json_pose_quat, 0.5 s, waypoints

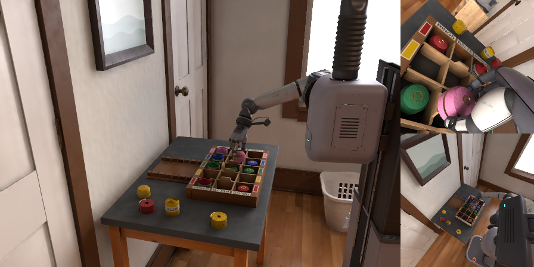R 322 -356 103, 0 1 -100, 49 87 1, 29, tips 12 11 104, 13 66 105, 5 38 53, -8 36 47. Base. Camera 281 902 679, 14 -92 -36, -99 -15 -2
{"arm": {"position": [0.322, -0.356, 0.103], "rotation": [0.001, -0.255, -0.967, -0.005], "gripper": 0.029, "thumb": [0.012, 0.011, 0.104], "index": [0.013, 0.066, 0.105], "middle": [0.005, 0.038, 0.053], "ring": [-0.008, 0.036, 0.047]}, "base": [0.000, 0.000, 0.000]}

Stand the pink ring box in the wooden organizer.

{"arm": {"position": [0.257, -0.488, 0.090], "rotation": [0.000, -0.445, -0.896, -0.002], "gripper": 0.013, "thumb": [0.014, 0.023, 0.103], "index": [0.014, 0.054, 0.103]}}
